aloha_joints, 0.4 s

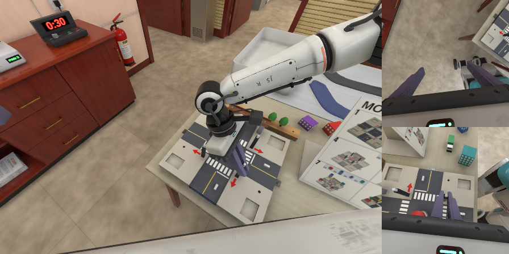R joints 102 21 -123 107 -70 88 28, 306 -188 888, -35 -40 -85, -75 66 0, 11. L joints -8 123 32 113 129 -95 36, 340 334 1163, 0 0 -100, 0 -100 0, 128. Torso joints 384. Base. Camera 144 -9 1345, 60 -8 -80, -13 -99 0
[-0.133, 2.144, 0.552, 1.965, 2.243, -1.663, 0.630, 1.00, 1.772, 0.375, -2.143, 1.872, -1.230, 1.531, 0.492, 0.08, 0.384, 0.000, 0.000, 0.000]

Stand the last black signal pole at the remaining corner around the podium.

[-0.133, 2.144, 0.552, 1.965, 2.243, -1.663, 0.630, 1.00, 1.753, 0.369, -2.153, 1.862, -1.247, 1.517, 0.493, 0.00, 0.384, 0.000, 0.000, 0.000]
